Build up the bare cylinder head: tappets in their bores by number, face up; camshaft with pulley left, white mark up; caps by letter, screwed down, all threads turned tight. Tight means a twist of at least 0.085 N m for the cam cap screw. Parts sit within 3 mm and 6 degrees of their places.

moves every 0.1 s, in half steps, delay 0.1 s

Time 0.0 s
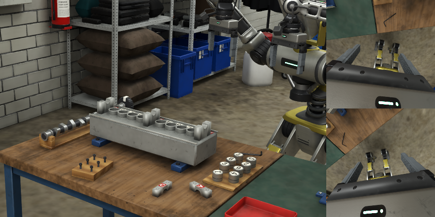C518 R555602751500600500441500581110e556560822 L604603693500600500441500581110e673562677

hold
R500496500 L500496500
R500482500e500482500 L500482500e500482500
R500466500e500464500 L500466500e500464500
R500454500e500456500 L500454500e500454500
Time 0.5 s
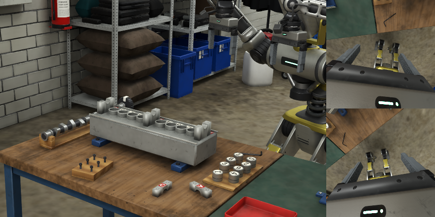C518 R555599751500600500441500581110e556559822 L604600693500600500441500581110e673561678

R500448500e502456499 L500446500e498454501
R500450500e502456499 L500448500e498456501
R500454500e502458499 L500456500e500458500
R500460500e500460500 L500462500e500460500
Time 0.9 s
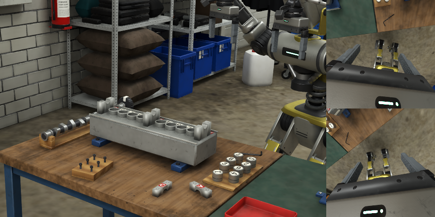C518 R555589751500600500441500581110e557549822 L604589693500600500441500581110e673551678

R500462500e500460500 L500464500e500460500
R500466500e498460501 L500464500e502460499
R500474500e497462503 L500472500e502462496
R500488500 L500488500
